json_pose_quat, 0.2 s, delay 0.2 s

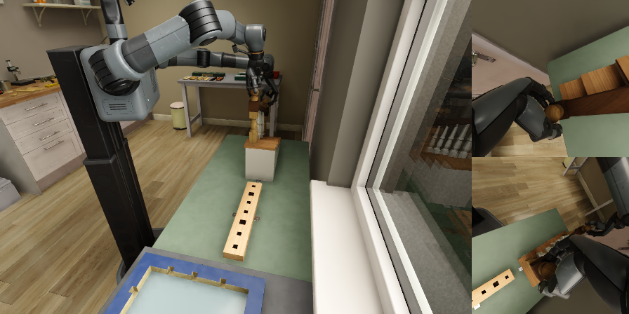R 545 53 432, 10 -46 -88, -5 88 -47, 45, tips 17 16 124, 26 77 124, 6 78 125, -13 41 67. L 669 392 283, -47 5 -88, -88 -6 47, 45, tips 17 -16 123, 26 -77 125, 6 -78 125, -13 -40 67. Base. Camera 391 -958 703, 6 86 -50, 100 -8 -2
{"right": {"position": [0.545, 0.053, 0.432], "rotation": [0.042, -0.034, 0.970, -0.239], "gripper": 0.045, "thumb": [0.017, 0.016, 0.124], "index": [0.026, 0.077, 0.124], "middle": [0.006, 0.078, 0.125], "ring": [-0.013, 0.041, 0.067]}, "left": {"position": [0.669, 0.392, 0.283], "rotation": [0.147, 0.703, -0.668, -0.195], "gripper": 0.045, "thumb": [0.017, -0.016, 0.123], "index": [0.026, -0.077, 0.125], "middle": [0.006, -0.078, 0.125], "ring": [-0.013, -0.040, 0.067]}, "base": [0.000, 0.000, 0.000]}

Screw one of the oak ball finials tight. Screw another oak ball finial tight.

{"right": {"position": [0.545, 0.050, 0.432], "rotation": [0.144, -0.462, 0.854, -0.194], "thumb": [0.017, 0.015, 0.123]}, "left": {"position": [0.669, 0.393, 0.284], "rotation": [0.219, 0.927, -0.285, -0.109], "middle": [0.006, -0.077, 0.125]}}
